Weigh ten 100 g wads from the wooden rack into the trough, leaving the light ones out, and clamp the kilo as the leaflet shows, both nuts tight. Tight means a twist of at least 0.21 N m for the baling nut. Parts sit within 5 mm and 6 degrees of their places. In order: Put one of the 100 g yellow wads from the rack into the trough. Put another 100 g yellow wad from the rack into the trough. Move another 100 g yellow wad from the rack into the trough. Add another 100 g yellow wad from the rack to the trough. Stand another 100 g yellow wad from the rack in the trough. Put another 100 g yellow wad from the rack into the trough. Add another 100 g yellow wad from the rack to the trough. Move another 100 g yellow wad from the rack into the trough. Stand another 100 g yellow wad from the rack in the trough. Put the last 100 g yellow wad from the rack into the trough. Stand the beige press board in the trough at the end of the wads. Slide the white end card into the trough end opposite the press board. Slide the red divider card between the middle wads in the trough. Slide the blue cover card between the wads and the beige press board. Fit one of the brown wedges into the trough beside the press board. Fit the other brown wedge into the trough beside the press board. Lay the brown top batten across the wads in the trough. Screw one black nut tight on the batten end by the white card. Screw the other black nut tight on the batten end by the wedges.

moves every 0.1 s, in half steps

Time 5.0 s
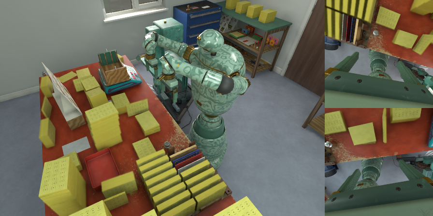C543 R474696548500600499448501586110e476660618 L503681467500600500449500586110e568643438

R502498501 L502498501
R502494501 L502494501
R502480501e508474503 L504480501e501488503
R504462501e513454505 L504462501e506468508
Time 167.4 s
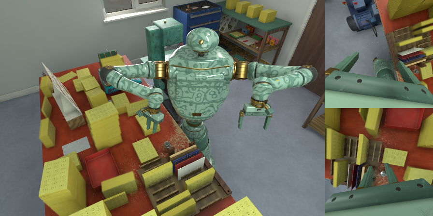C543 R476711429484597481425500566033e425646471 L603691411498597476400500509110e672644454

B527517540
B525516537
B523514533
B520513530
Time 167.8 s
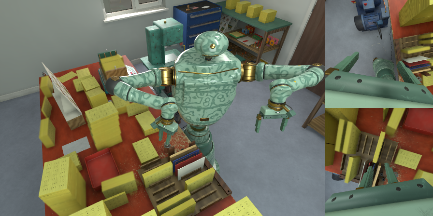C543 R496711407486597479417500556033e437646445 L624691406501597476400500496110e685644457

B517511526
B515509522
B512507517
B508505511
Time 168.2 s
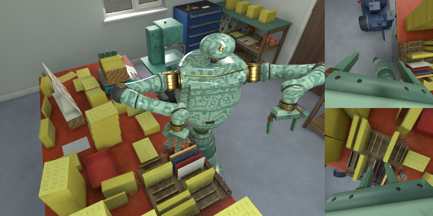C543 R507711397488597479413500550033e446646431 L635691404502597476401500489110e692644459

B504503506
hold
hold
hold
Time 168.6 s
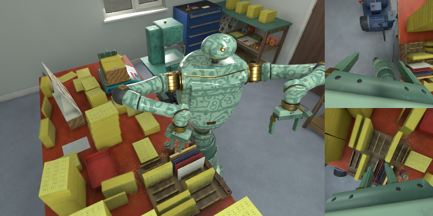C543 R509711395488597478413500549033e447646429 L637690404503597476401500488110e693644460

hold
hold
hold
R497528467504514495505
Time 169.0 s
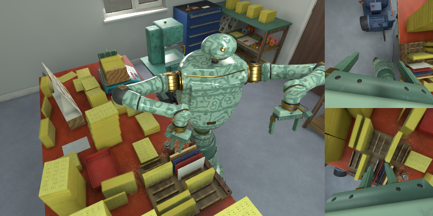C543 R509711395488597478413500549033e447646429 L637691404503597476401500488110e693644460

R493556434507526492500
R492568419510532491500
R493566417508532490500
R494564420508532490500
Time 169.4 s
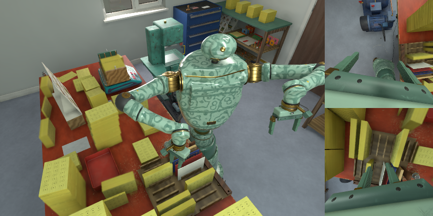C543 R507724379490599488426501567038e452652422 L636691404503597476401500488110e693644460

R493564421508532490500
R494566420508532490500
R493566417506532489500
R492564419506532489500
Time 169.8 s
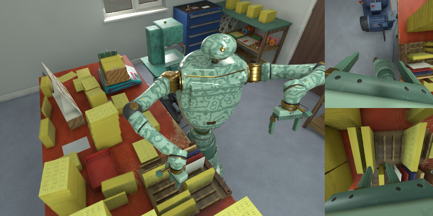C543 R506737364495600496441500581038e461661414 L636690404503597476401500488110e693644460

R494560426505530491500
R497536453502518494500
R500512483
hold
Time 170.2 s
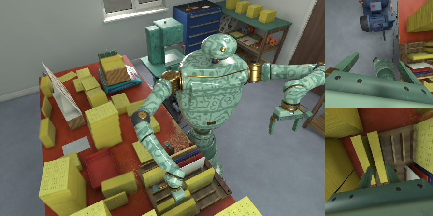C543 R505747352500600500456500590038e468667409 L636691404503597476401500488110e693644460

hold
hold
hold
R503498499
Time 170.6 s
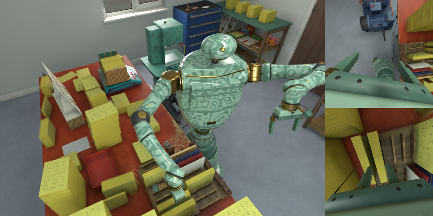C543 R505747352500600500456500590038e468667410 L636691404503597476401500488110e693644460

R503498499
hold
hold
R501538504
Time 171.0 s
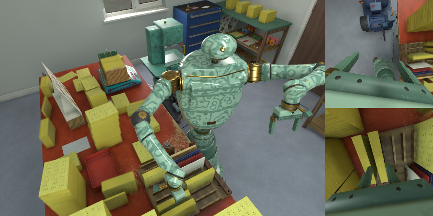C543 R505748351500600499456501590038e468667409 L636691404503597476401500488110e693644460

R502574507
R502574507
R501552503
R501526503
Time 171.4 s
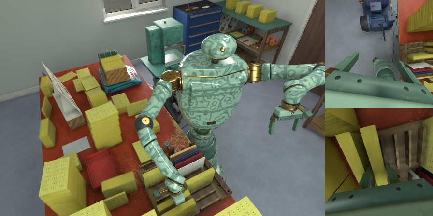C543 R505762353500600500456500590038e471675409 L636691404503597476401500488110e693644460

R501508503
hold
R498500499500500500484
hold
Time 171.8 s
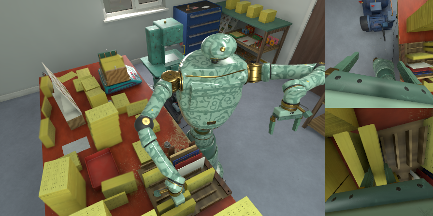C543 R505762352500600500456500590027e471676409 L636691404503597476401500488110e693644460

hold
hold
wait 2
R499494502500500500497
R499472502
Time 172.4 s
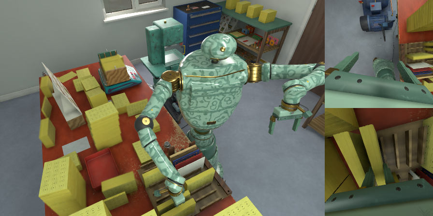C543 R505761353500600500456500590024e471676409 L636691404503597476401500488110e693644460

R500446500
R502426501e487456500
R502416501e486448504
R500404500
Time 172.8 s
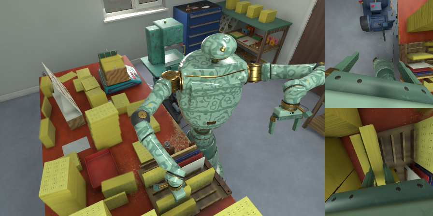C543 R506745353500600499456500590024e468667409 L636691404503597476401500488110e693644460

R499394502
R500392506
R500394513
R502404532499488502500
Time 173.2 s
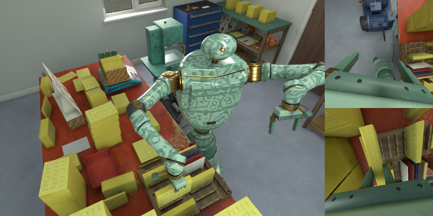C543 R505723354500600499455501589024e464656412 L636691404503597476401500488110e693644460

R504416556499476504500
R505424576499470504500
R507428585499468502500
R506430587499468502500
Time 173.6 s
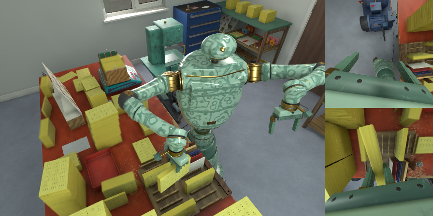C543 R507707370498600496436502577024e456647420 L636691404503597476401500488110e693644460

R506432587499468504500
R506432587501466504500
R506432587501468504500
R506432587499468504500
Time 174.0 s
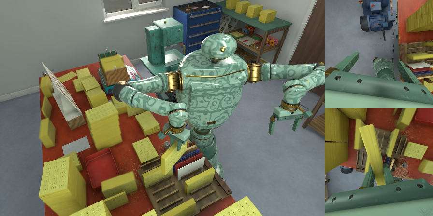C543 R508694386497600494421501562024e449641429 L636691404503597476401500488110e693644460

R506436580499470504500
R503460552501480503500
R502486520
hold
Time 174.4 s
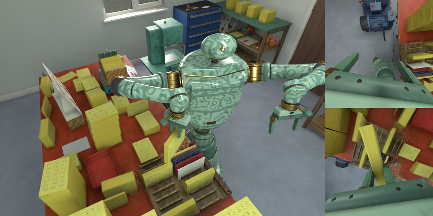C543 R509685398496600493413500549024e447637434 L636690404503597476401500488110e693644460

hold
B500500499
B494498492
B485494479
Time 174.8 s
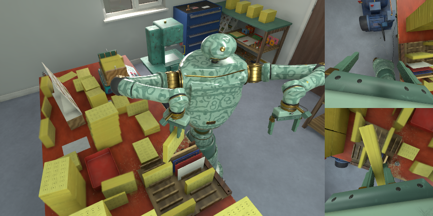C543 R508685398496600494414499550024e446637436 L636691404502597476401500489110e692644460

B474491464
B464488450
B457486439
B452485432
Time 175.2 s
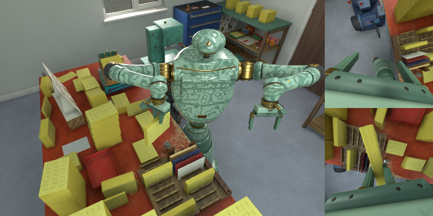C543 R488685422495600494422500562024e432637467 L615691409499597476400500503110e679644456

B449484429
B449484429
B452485433
B458486441
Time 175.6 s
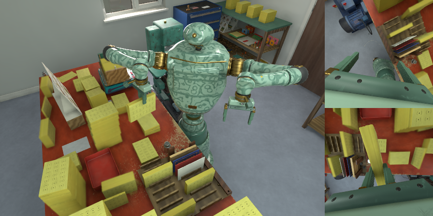C543 R463685465494600495438500578024e420637516 L584690423494597477403500526110e660644453

B466488452
B476492466
B486495481
B494497491
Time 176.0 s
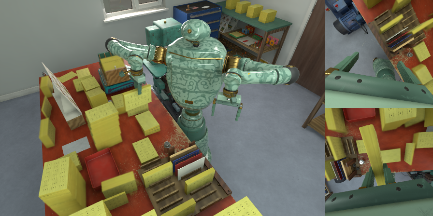C543 R457685482494600496445500583024e418637542 L573690430492597477406500534110e649644454

B494494489
B489488479
B484482468
B479477458
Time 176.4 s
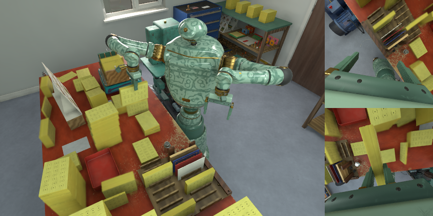C543 R448685497493600497451500587024e415637556 L561691436490597478409500541110e641644454

B474473450
B470470444
B468468440
B467467439
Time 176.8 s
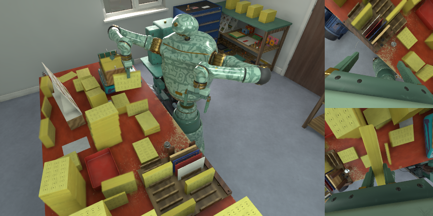C543 R434685532493600498467500594024e411637595 L534691453486597480417500556110e617644457

B468468440
B470470444
B473473449
B478477457
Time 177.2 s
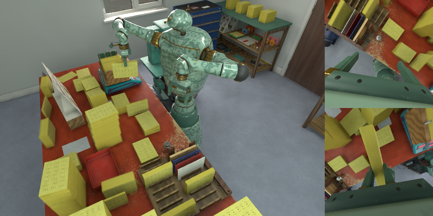C543 R426685568492600499483500599024e414637635 L512690473483597483428500569110e594644464

B483481467
B488487478
B494494489
hold
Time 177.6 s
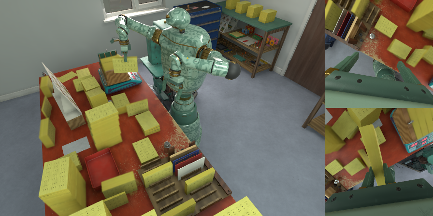C543 R425685580492600499488500599024e417637651 L505690481483597483431500573110e584644468

hold
hold
hold
hold
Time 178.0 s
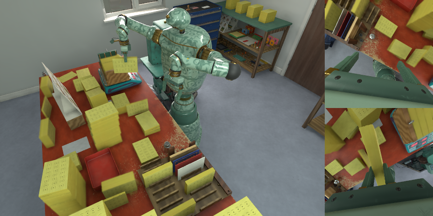C543 R425685580492600499488500599024e417637651 L506690481482597484431500573110e584644468

hold
R501498498
hold
hold
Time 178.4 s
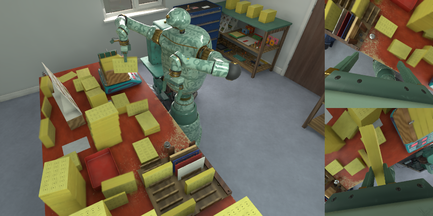C543 R425685579492600499488500599024e417637651 L506691481482597484431500573110e584644468

R479500537499496502500
R458502572499492502500
R448504590499490502500
R448506590499490502500
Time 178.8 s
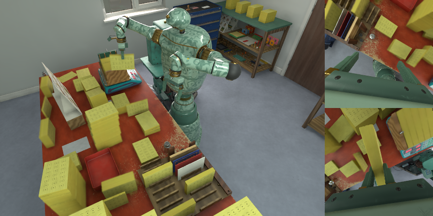C543 R416686594491600498483500598024e420644664 L506690481482597484431500573110e584644468

R449504586499490502500
R447504585501490503500
R447504587501490503500
R448504588501490503500
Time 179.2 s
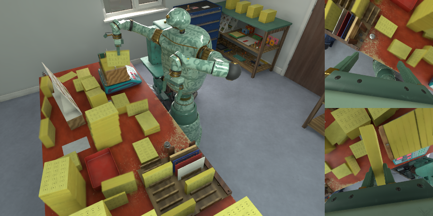C543 R405687613490599497475501597024e427657679 L506691481482597484431500573110e584644468

R447504587501492504500
R447504587501492504500
R447504587501490503500
R447504587501490503500
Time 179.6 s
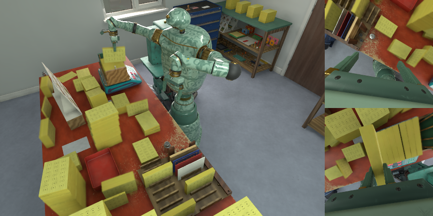C543 R393688632489599496468500595024e434666687 L506691481482597484431500573110e584644468

R447504587501490503500
R447504587501490503500e523510520
R447504587501490504500e524502521
R452504583501492504500e518500515
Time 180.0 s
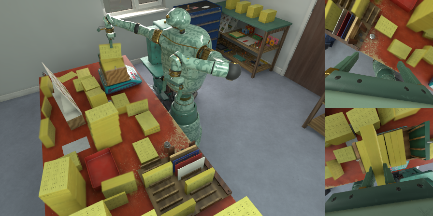C543 R383690648488599495462500593024e439669692 L506690481482597484431500573110e584644468

R471502553e508500507
R489500519
hold
R501496498
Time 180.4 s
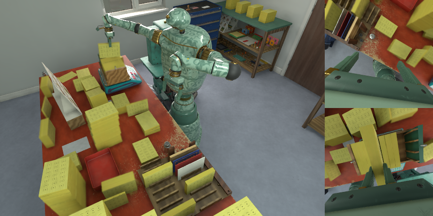C543 R379690655487599495461500592024e440669693 L506691481482597484431500573110e584644468

R497498508
R481504544500498500500
R464508581
R457510599
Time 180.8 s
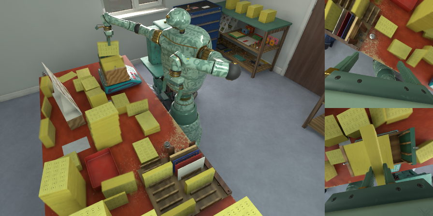C543 R374691666487599494460500592024e441670693 L506691481482597484431500573110e584644468

R457512599501500503500e497506497
R460520590e492510493
R466532573e494510494
R479558543e504516501
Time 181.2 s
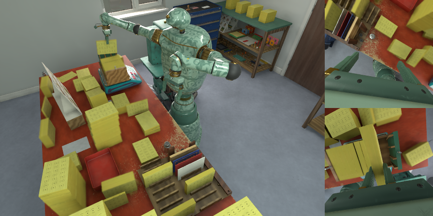C543 R366697684487599494460500592024e440671692 L506690481482597484431500573110e584644468

R492580518e514530507
R498590506
R498588499
R500578500
